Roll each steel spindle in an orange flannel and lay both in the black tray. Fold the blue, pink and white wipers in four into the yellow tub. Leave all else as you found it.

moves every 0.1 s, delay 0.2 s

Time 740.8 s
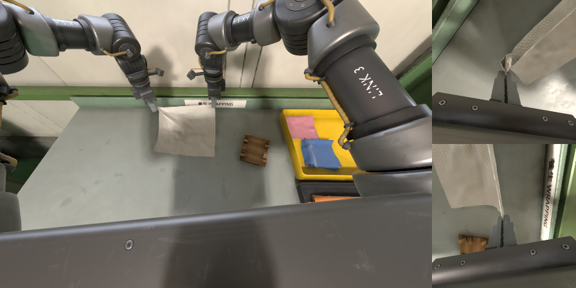C558 R497615377500600500492500600002e541522335 L430617373500600500554500416002e403523322 E495558

R500505508 L499505508e505510504
L500503504
hold
hold
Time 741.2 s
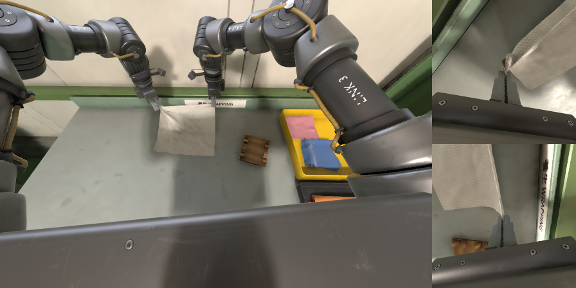C558 R497618382500600500492500600002e538528336 L430620378500600500554500416002e407526324 E495558

hold
hold
R501500496 L501499497
R502499491501501499500 L502498493500499500500
R503498486502502499500 L503497489
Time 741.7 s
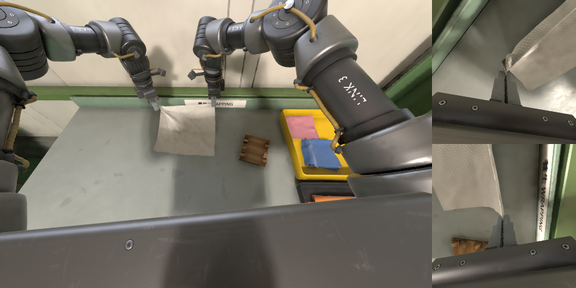C558 R497618381500600500492500600002e537528336 L431620378500600500554500416002e407527324 E495558

R503497482503502500500 L504497486500499500500
R503497481503502500500 L504498484499499500500
R503497481503502500500 L502500484
R502498481503502500500 L501502484500499500500
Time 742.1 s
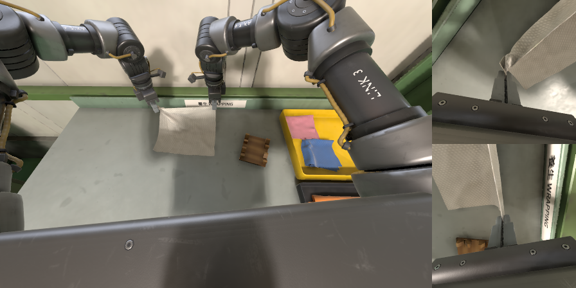C558 R498617375500600504494496600002e543525336 L432619373500600501555501417002e404526323 E495558

R502500481503502500500 L500503485500499500500
R501501481504502500500 L500503485
R500502482505503500500 L500504485500499500500
R499503482505503499500 L499505485
